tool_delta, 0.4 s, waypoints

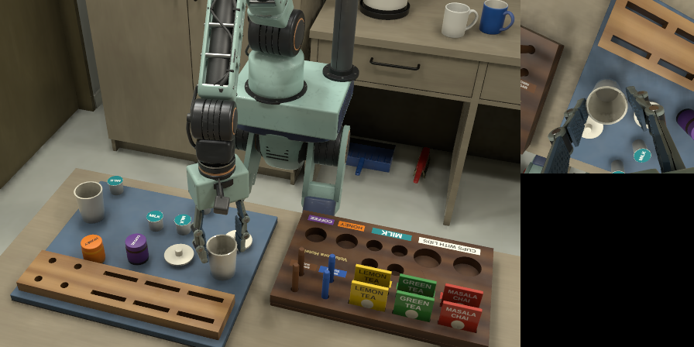R -72 877 910, 1 100 -1, -92 0 -39, 62. Base. Camera 965, 0 61 79, 100 0 0

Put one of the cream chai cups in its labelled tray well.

R500500492500500501489 B499500500
